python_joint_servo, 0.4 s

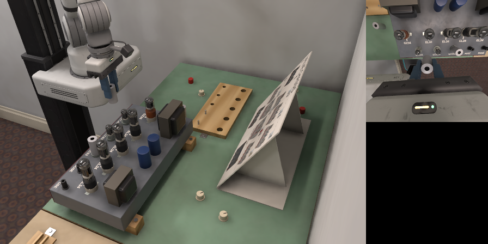R joints 41 3 133 1 43 -44, 321 -222 237, 2 0 -100, 4 -100 0, 27. Torso joints 534. Base. Camera 902 -896 795, -36 69 -62, 90 42 -6
arm.servo_j([0.711, 0.051, 2.329, 0.013, 0.750, -0.761])
arm.gripper.move(0.027)
torso.move(0.534)
base.move(0.000, 0.000, 0.000)

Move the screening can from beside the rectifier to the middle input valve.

arm.servo_j([0.804, 0.167, 2.268, 0.010, 0.703, -0.803])
arm.gripper.move(0.001)
